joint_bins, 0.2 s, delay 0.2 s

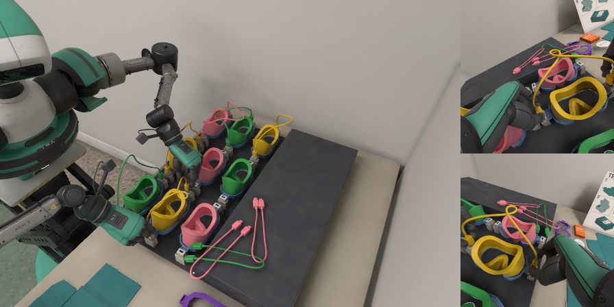R joints 90 49 -90 128 41 -63 99, 479 -12 17, 2 42 -91, 100 -3 1, 4, tips 16 33 124, 16 59 125, 7 45 63, -10 43 56, -22 42 51. L joints 86 74 -82 134 48 -60 76, 480 169 18, 5 -23 -97, -100 -3 -5, 3, tips 14 -34 125, 15 -60 126, 7 -45 63, -11 -43 56, -22 -42 51. Torso joints 177. Base. Camera 913 -329 740, -36 64 -67, 87 49 0

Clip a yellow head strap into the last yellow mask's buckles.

127 128 127 128 127 129 128 0 128 128 128 128 128 128 128 128 128 128 128 128 128 128 128 127 127 127 128 126 128 129 2 128 128 128 128 128 128 128 128 128 128 128 128 128 128 128 128 128 128 128
